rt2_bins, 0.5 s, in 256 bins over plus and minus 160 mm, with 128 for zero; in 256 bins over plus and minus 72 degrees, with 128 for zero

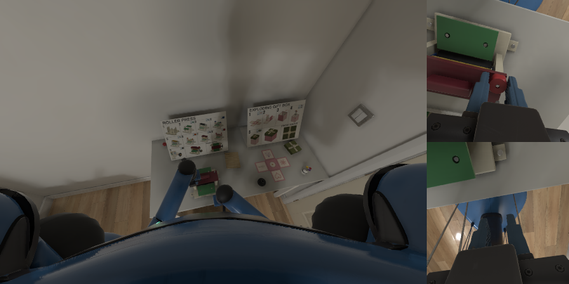R 229 -61 93, 0 0 -100, 14 -99 0, 28. L 340 95 128, 0 0 -100, -20 98 0, 27. Base. Camera 99 -4 941, 53 -3 -85, -6 -100 0

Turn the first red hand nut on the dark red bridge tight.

0 128 128 144 129 127 128 180 131 130 142 128 128 134 153 128 128 128
